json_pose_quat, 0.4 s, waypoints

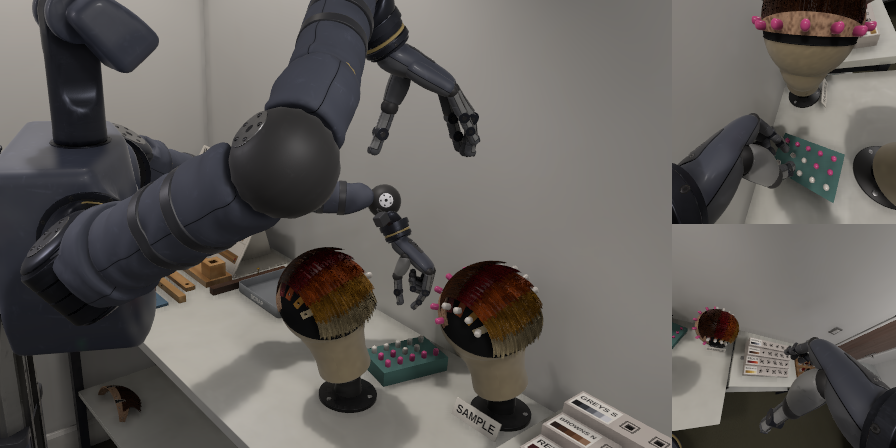R 487 -148 618, 0 0 -100, 100 0 0, 96, tips 15 -12 123, 21 106 124, 4 106 125, -13 107 122, -28 104 102. L 643 296 153, -24 -16 -96, -87 48 14, 6, tips 15 -32 124, 16 -62 125, 6 -44 74, -10 -40 66, -22 -39 60. Base. Camera 189 -1001 849, 20 91 -36, 98 -21 3
{"right": {"position": [0.487, -0.148, 0.618], "rotation": [0.001, -0.708, -0.707, 0.000], "gripper": 0.096, "thumb": [0.015, -0.012, 0.123], "index": [0.021, 0.106, 0.124], "middle": [0.004, 0.106, 0.125], "ring": [-0.013, 0.107, 0.122], "little": [-0.028, 0.104, 0.102]}, "left": {"position": [0.643, 0.296, 0.153], "rotation": [0.142, 0.511, -0.848, 0.006], "gripper": 0.006, "thumb": [0.015, -0.032, 0.124], "index": [0.016, -0.062, 0.125], "middle": [0.006, -0.044, 0.074], "ring": [-0.010, -0.040, 0.066], "little": [-0.022, -0.039, 0.060]}, "base": [0.000, 0.000, 0.000]}

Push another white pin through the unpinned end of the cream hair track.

{"left": {"position": [0.661, 0.318, 0.082], "rotation": [0.122, 0.591, -0.793, 0.087], "little": [-0.021, -0.039, 0.059]}}
